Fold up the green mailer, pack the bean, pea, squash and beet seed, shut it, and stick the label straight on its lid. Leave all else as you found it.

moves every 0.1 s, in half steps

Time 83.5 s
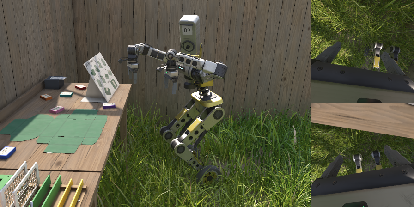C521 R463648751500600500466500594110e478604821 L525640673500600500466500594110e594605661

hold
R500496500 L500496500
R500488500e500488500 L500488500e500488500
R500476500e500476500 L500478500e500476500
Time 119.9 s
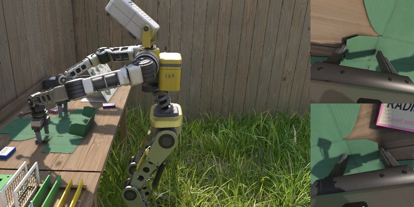C521 R365676656499599484504516599080e423593698 L362677583501599516504484599080e420598540

R501476492468500502500 L502476510533500500500
R500470490468500502500 L500468510531500501500
R500468488476500500500 L501466514524500500500
R499466482486498501500 L501466516516500499500
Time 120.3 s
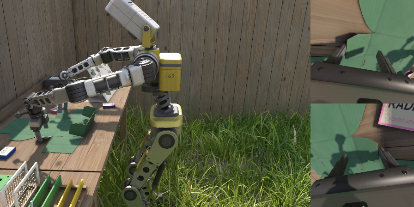C521 R365671655498593464504536593081e426594706 L362671584501594535504465593080e423598533

R500468476 L502468524
R501470469500500500485 L501470530498500500485
R500478467506500499500 L502476532492500499500
R499486470510500498470 L501486530490500500470
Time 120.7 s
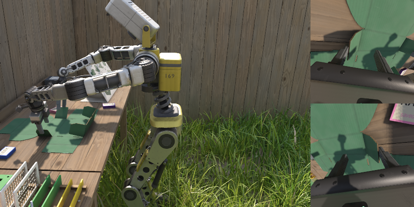C521 R365665651498593463504537593080e425591704 L363665589501593536504464593066e422595534

R499494470510500500500 L501496530490500500500
R499500470510500500460 L501500530490500500486
R498506468506500499477 L501506530
R499512470 L499512531
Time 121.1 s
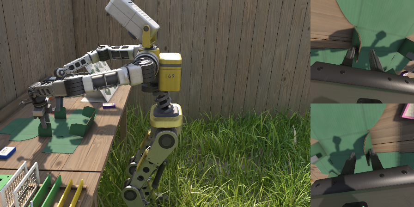C521 R365664643499596471504529595036e422590698 L363664596501596529504471596036e420594540

R498518468 L500520533
R498522468 L502522534
R499526472 L501524528
R500526478 L500524522e496508523
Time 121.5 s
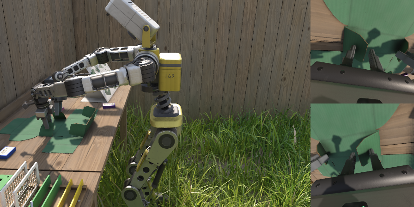C521 R364668636499596470504530595036e421593692 L363668603501596529503471596036e419596546

R499522484 L501524516
R500520488 L500520510
R499516492 L501516508
R499510496 L499510504
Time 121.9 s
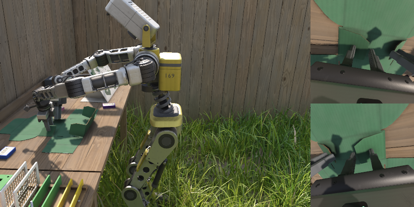C521 R364673634499596470504530595036e421595688 L363673605501596529503471596036e418598549

hold
hold
L500500500
hold
hold
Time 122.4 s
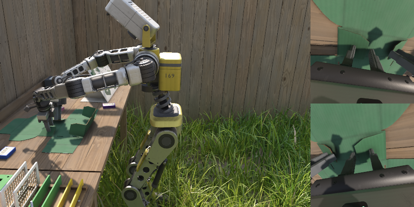C521 R364673633499596470504530595036e421596688 L363673606501596529503471596036e418598549

R500498500502500500500 L500498500498500500500
R501484506508500501500 L499484494492500501500
R501468514514500499500 L499468486486502501500
R499464531512500500500 L499462470488500500500
